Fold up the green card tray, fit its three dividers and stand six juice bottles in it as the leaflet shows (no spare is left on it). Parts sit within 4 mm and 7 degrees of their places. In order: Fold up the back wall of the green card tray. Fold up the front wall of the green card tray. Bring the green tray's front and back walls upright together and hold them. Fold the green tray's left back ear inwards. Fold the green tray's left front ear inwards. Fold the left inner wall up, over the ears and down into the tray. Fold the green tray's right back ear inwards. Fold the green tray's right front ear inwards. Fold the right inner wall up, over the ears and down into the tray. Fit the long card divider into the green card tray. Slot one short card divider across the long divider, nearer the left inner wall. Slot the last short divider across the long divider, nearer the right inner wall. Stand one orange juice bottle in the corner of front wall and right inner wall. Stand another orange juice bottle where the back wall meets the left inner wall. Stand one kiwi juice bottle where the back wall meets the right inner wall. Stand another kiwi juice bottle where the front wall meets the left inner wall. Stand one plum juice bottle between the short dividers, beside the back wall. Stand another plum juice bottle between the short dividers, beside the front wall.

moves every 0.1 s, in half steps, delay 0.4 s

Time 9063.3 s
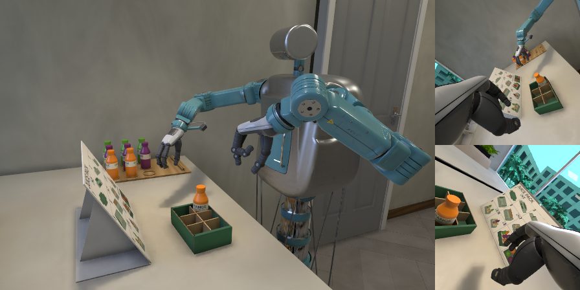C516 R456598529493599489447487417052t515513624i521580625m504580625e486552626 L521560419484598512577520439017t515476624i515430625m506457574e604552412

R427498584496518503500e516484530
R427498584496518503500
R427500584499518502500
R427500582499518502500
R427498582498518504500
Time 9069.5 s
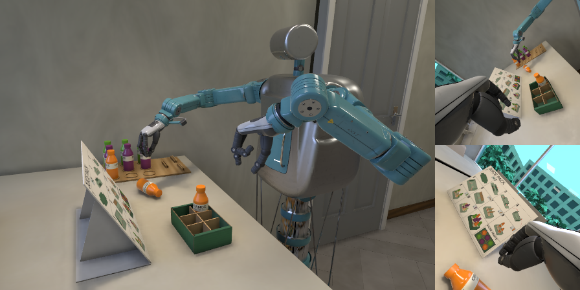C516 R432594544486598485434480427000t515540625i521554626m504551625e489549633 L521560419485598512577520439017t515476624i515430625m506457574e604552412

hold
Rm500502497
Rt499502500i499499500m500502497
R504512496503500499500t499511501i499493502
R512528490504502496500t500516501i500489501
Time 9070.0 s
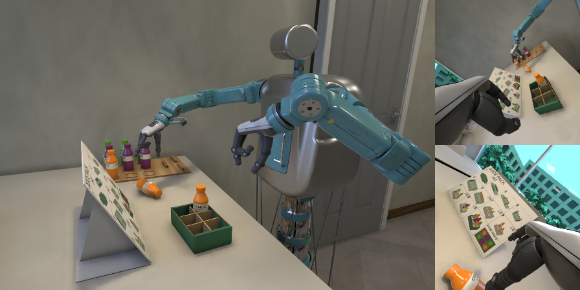C516 R432594544486598485434480427066t516492624i516604624m506542578e489549633 L521560419485598512577520439017t515476624i515430625m506457574e604552412

R521552481509502491500t500514501i500486501
R526572475513504488500t500512500i500488500
R530584471513504487500t500506500i500488500
R531584469513504487500t500506500i500490500
R526570475512502490500t500505500i500495500
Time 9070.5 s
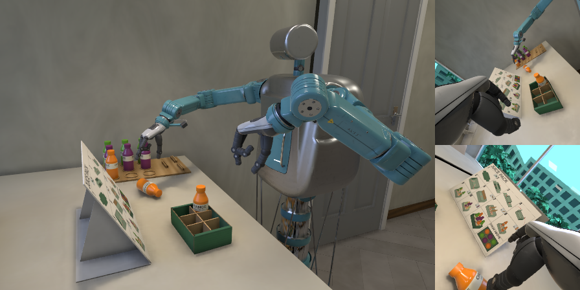C516 R434598543488598487433483427054t515501624i515596626m506544574e488550632 L521560419485598512577520439017t515476624i515430625m506457574e604552412

R520550483508502493500t500501500i500499500
R512528490t500506500i500495500m500500499
R504512496503500499500t500501500i500498500m501500500
Rt500504500i500495500m500500499
Rt500499500i500501500m500500501
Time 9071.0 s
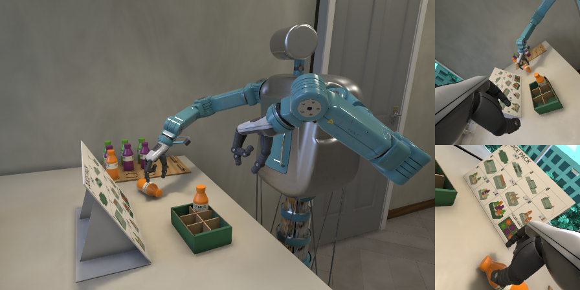C516 R442618536499600499430498428036t515511624i515582625m506544574e486558622 L521560419485598512577520439017t515476624i515430625m506457574e604552412

hold
Rt500499500
hold
R499498502
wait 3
R500514500t500504500i500496500
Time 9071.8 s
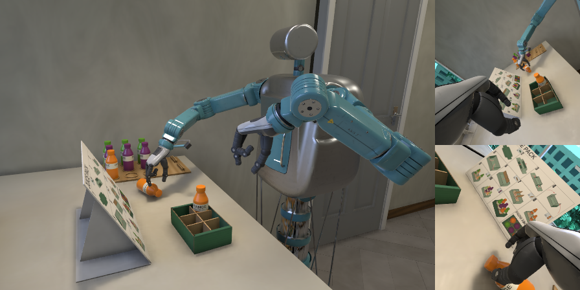C516 R443621536500600500430500428033t515513625i515580625m506544575e486559620 L521560419484598512577520439017t515476624i515430625m506457574e604552412

R501528498t500505500i500495500e501506494
R501540498t500505500i500495500
R501542498t500505500i500495500
R501540498t500504500i500495500
R500530500t500504500i500495500
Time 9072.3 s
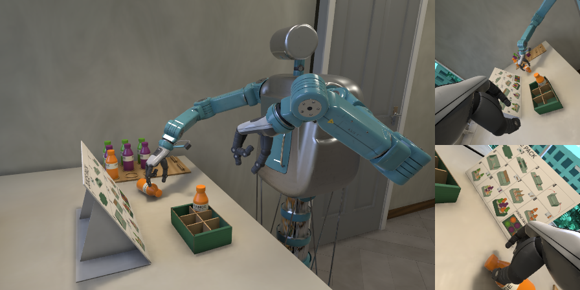C516 R442621536500600500430500428033t515514625i515579625m506544575e486560620 L521560419484598512577520439017t515476624i515430625m506457574e604552412

R500516500t500504500i500495500
Rt500505500i500495500
Rt500500499i500495500
R500500500t500499500i500494500
Rt500504499i500496499m500500499
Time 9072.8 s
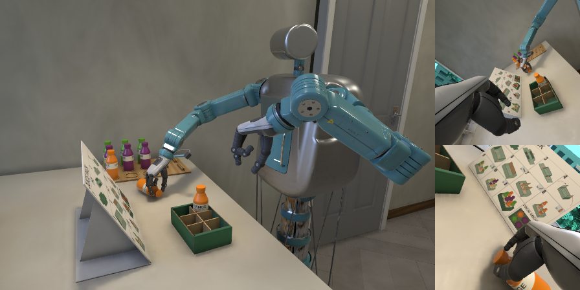C516 R443631536500600500430500428021t515521625i515571626m506544575e487563618 L521560419485598512577520439017t515476624i515430625m506457574e604552412

Rt501511498i501493498m500500497
Rt501515497i501491497
Ri501490497m500500497
Ri501489497m500500497
R496494503m500500497
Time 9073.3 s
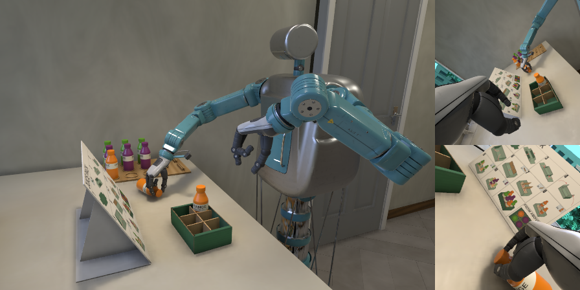C516 R443632536500600500430500428017t515523624i515566626m506544574e487564617 L521560419484598512577520439017t515476624i515430625m506457574e604552412

R493482505m500500497
R488466510m500500497
R486454515
R481448520m500500497
R479448521
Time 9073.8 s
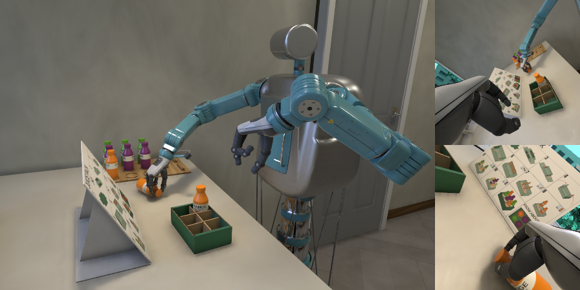C516 R443631536500600500430500428015t515525624i515566625m506544570e487564618 L521560419484598512577520439017t515476624i515430625m506457574e604552412

R474450525m500500497
R472454529
R468458533
R465466534m500501498e499474515
R464470536
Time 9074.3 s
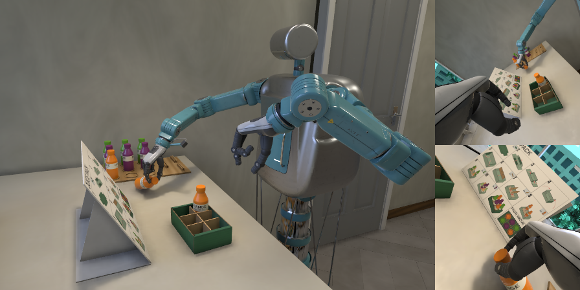C516 R438619540500600500430500428015t515525624i515566625m506544565e486558622 L521560419484598512577520439017t515476624i515430625m506457574e604552412

R464476536
R463482538
R464488536
R468494533t500508499i501492498
R470500528t500509498i501491498
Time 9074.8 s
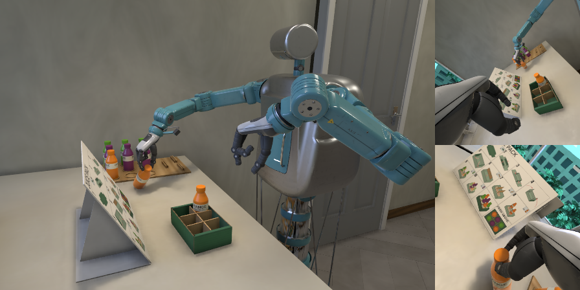C516 R430610548500600500430500428015t515525624i515566625m507545563e486552626 L521560419484598512577520439017t515476624i515430625m506457574e604552412

R474502525t500510498i502490497
R478504522t500512497i502489497
R479506521
R482506518
R487506512
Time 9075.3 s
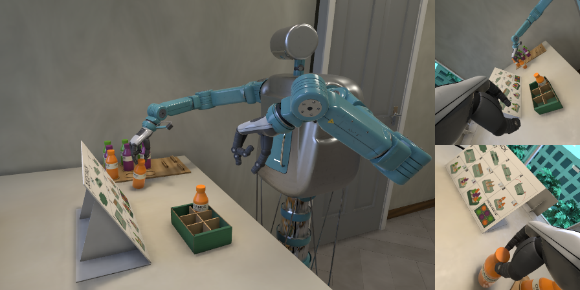C516 R421606557500600500430500428015t515525624i515566625m507545562e486550627 L521560419484598512577520439017t515476624i515430625m506457574e604552412

hold
R500504500
hold
R500504500
hold
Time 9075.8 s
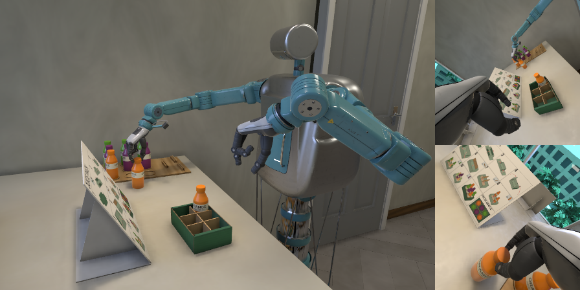C516 R416607562500600500430500428015t515525624i515566625m507545562e486550627 L521560419484598512577520439017t515476624i515430625m506457574e604552412

Rt501509498i501492498
Rt500503499i500497499
Rt500499500i500501500
Rt500499500i500501500
Rt500498500i500502500
Rt500498500i500502500
Rt500494500i500506500m500499502
Rt500489500i500512500m500499506
Rt501490500i500512500m500498507
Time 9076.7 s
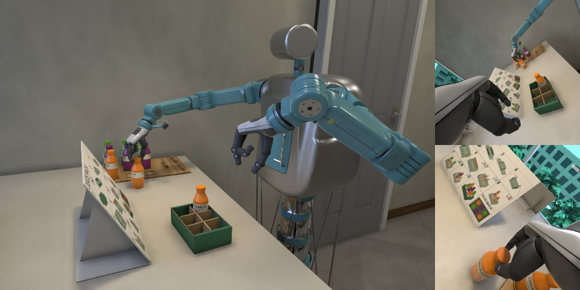C516 R416607562500600500430500428017t514524624i515567625m507545562e486550626 L521560419484598512577520439017t515476624i515430625m506457574e604552412

Rm500499507
Rm500500506
hold
Ri500501500m500501503
hold
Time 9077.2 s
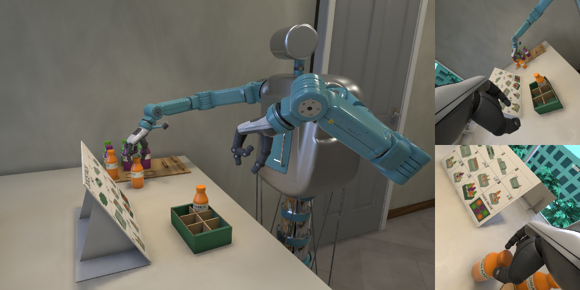C516 R416607562500600500430500428031t514514624i515578625m507543567e486550626 L521560419484598512577520439017t515476624i515430625m506457574e604552412

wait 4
R500498500
R500484500
R500468500
R500460500
R500462500
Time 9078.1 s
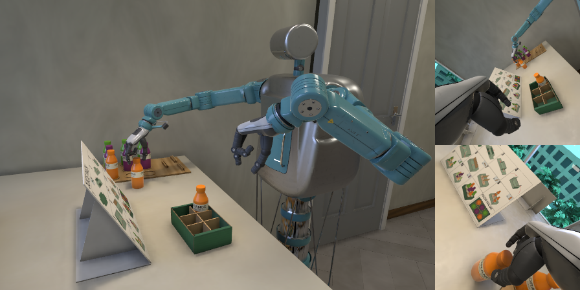C516 R416607562500600500430500428036t515512624i515582625m506544574e486550626 L521560419484598512577520439017t515476624i515430625m506457574e604552412

R500476500
hold
hold
hold
Rt500497501i501504501m499500505
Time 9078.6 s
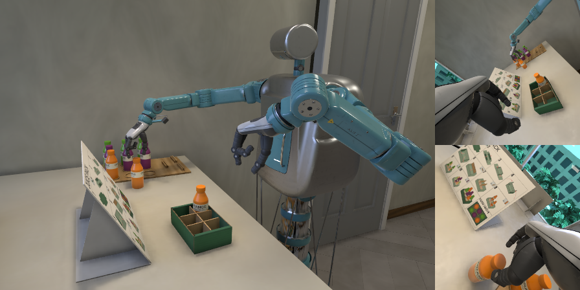C516 R416600562500600500430500428036t515512624i515582625m506544574e486548627 L521560419484598512577520439017t515476624i515430625m506457574e604552412

Rt500490501i502510501m499503521
Rt500482500i504519500m498524542
Rt500481498i505519498m498548544
Rt500485498m499558530
hold
Rm500521501
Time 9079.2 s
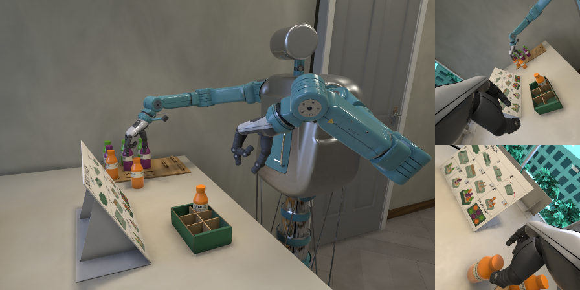C516 R416599562500600500430500428046t515506625i516589626m506544587e486547627 L521560419484598512577520439017t515476624i515430625m506457574e604552412

Rm500507499
Rt500502500i500496501m500500499
R498500504t500507502i500488502m500492500
R494502508t500512501i500484501m500488500
R494502508t500515501i500487500m500488500
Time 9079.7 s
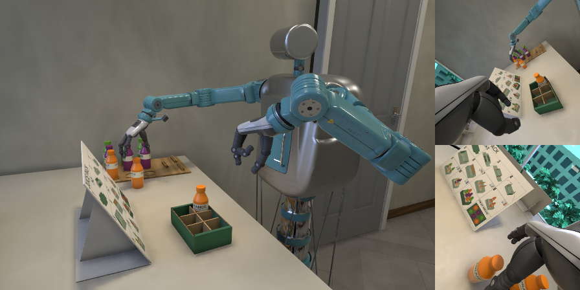C516 R416599562500600500430500428096t515488623i521605624m504605626e486547627 L521560419484598512577520439017t515476624i515430625m506457574e604552412

Rt500512500i500490500m500488500
Rt500510500m500488500
Rt500510500i501495500m500489500
Rt500505500i501496500m500495500
Rt500504500i500496500m500496500
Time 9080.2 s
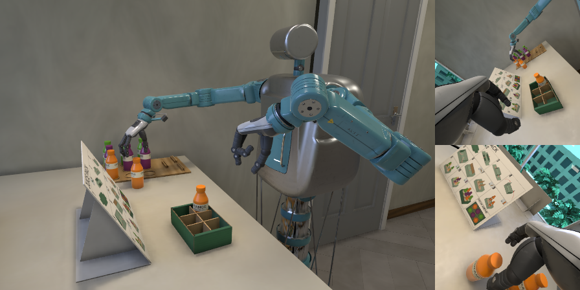C516 R415599563500600500430500428074t515501625i521589625m504593625e486547627 L521560419484598512577520439017t515476624i515430625m506457574e604552412

Rt500499500i500499500m500499500
Rt500503500i500498500m500498500
R500510500t500509499i500495499m500497499
R500526500t500502500i500497500m500497500e502502501
R500536500t500504500i500495500m500495500
R500536500t500504500i500495500
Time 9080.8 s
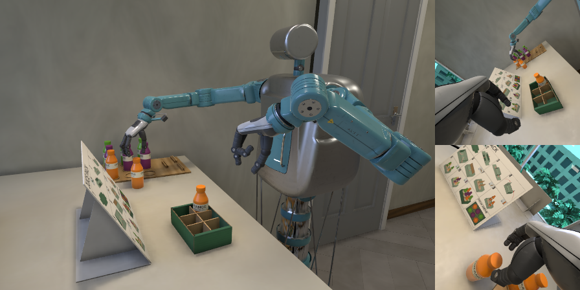C516 R415599563500600500430500428055t515511625i521582626m504581625e486547627 L521560419485598512577520439017t515476624i515430625m506457574e604552412

R500528500t500504500i500495500m500495500
R500512500t500504500i500495500m500495500
Rt500504500i500495500m500495500
Rt500504500i500495500m500495500
Rt500504500i500495500m500495500
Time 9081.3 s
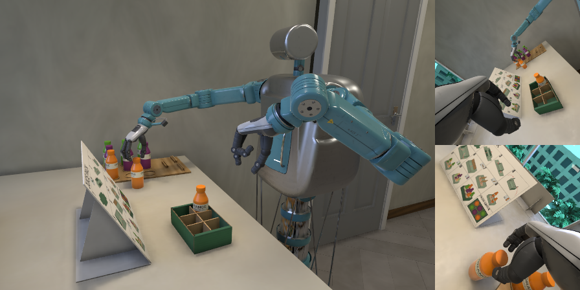C516 R415605563500600500430500428044t515517624i521576625m504576625e486549627 L521560419485598512577520439017t515476624i515430625m506457574e604552412

Rt500504500i500495500m500495500
Rt500504500i500495500m500495500
Rt499500500i500501500m500495500
Rt500499500i500501500m500495500
R500502500t500504499i500497499m500499500
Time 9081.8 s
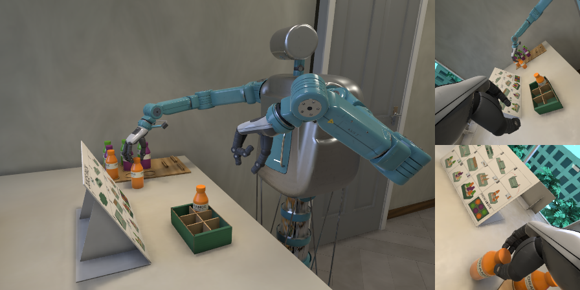C516 R415607563500600500430500428031t515523624i521568625m504569625e486550627 L521560419484598512577520439017t515476624i515430625m506457574e604552412

Rt501512497i500491498m500499499
Rt501517496i499489497m500498498
Rt501513497i499492498
Rt501513497i499491498m500496499
Rt501514497i500490498m500496499
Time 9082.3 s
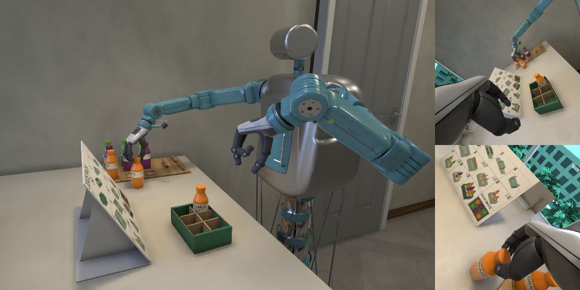C516 R415607563500600500430500428027t515523625i521567626m504563626e486550627 L521560419484598512577520439017t515476624i515430625m506457574e604552412

hold
Ri500490497
R501492498t502515497
R502478496i499489497
R510470485500498500500t502516496
R523474467500494500500t502517495i499488496m500495498
R540478442500490500500t502518495i499487496
R555478422500488500500
R563478411498486499500t502518495
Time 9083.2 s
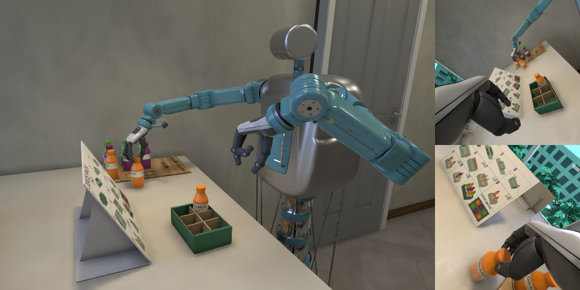C516 R415605563500600500430500428024t515525624i522566626m504564625e486549627 L521560419485598512577520439017t515476624i515430625m506457574e604552412

R566478408498484499500e487490469
R566478408500484500500
R566476408500484500500
R566478408500486500500
R565478407498486499500
